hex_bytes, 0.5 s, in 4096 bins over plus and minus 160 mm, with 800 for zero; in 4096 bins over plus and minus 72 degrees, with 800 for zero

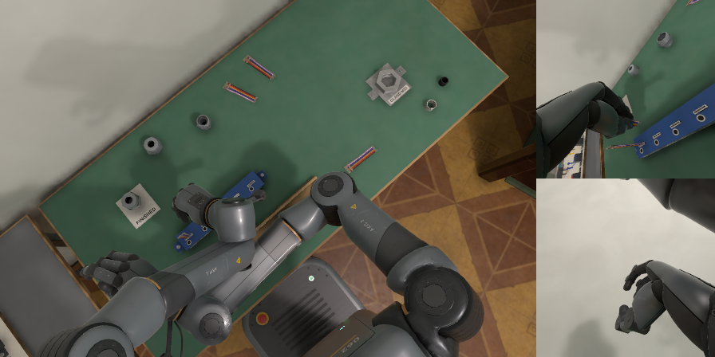R -313 734 -43, -94 31 15, -17 -79 60, 16, tips 17 24 108, 26 69 109, 6 44 75, -13 40 67. L -178 948 95, -23 94 -26, 74 0 -67, 0, tips 17 -43 123, 24 -54 124, 6 -55 124, -13 -49 121. Camera 1057, -1 98 18, 100 1 0

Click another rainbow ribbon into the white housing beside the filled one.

7F37545F67FB7BD80FD6E800800800800800800800800800800800800801800800802800807FFF800800800800800800800800800800800800
